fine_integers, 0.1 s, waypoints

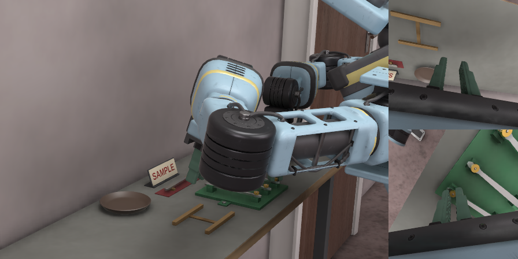R 396 -55 39, 0 -1 -100, 65 76 0, 11. L 418 298 141, 29 4 -96, 0 100 4, 24. Base. Camera -168 1343 570, 48 -84 -27, -87 -50 3
39586,-5510,3868,10820,29431,-75,1056,41801,29813,14123,99,28484,584,2371,0,0,0

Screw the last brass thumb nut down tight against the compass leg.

39562,-5403,3583,22945,21401,-25,0,41837,29829,14113,93,28649,571,2371,-11,-23,6
